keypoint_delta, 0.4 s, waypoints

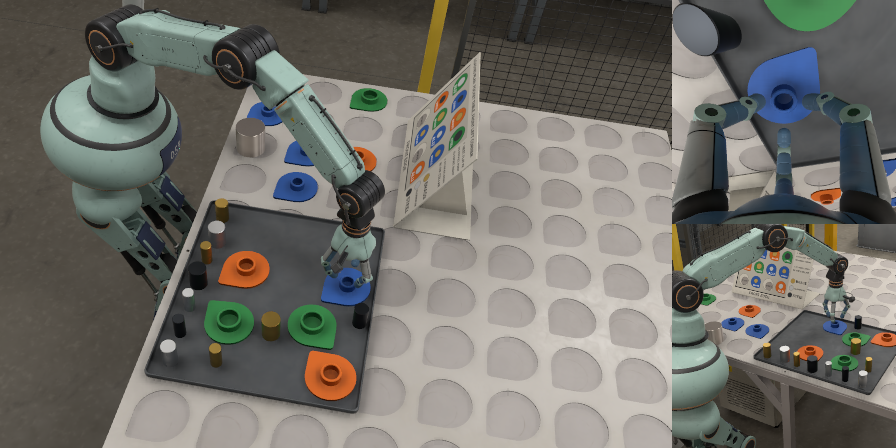R 121 1234 978, 0 100 1, -58 0 82, 49, tips 0 -32 147, 28 16 146, -28 16 146. Base. Camera 1292, 5 74 67, 100 -7 0

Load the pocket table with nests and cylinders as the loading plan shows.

R499504499504500495498500503t500500500i501500500m499500500 B500500500
